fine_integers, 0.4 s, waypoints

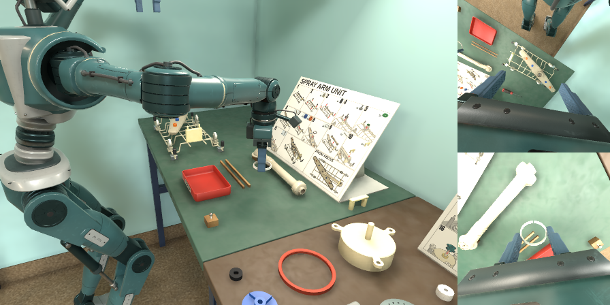R 424 -498 90, 1 -1 -100, -75 -66 0, 52. L 351 -27 493, 0 2 -100, -1 100 2, 110. Base. Camera -128 -1009 466, 58 70 -42, 77 -64 0
42407,-49827,9035,28596,-12829,181,5154,35088,-2673,49287,206,-31369,-273,11000,0,0,0

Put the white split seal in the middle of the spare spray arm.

43619,-39937,11021,28639,-12837,108,4164,35096,-2665,49286,205,-31373,-265,11000,7,2,0
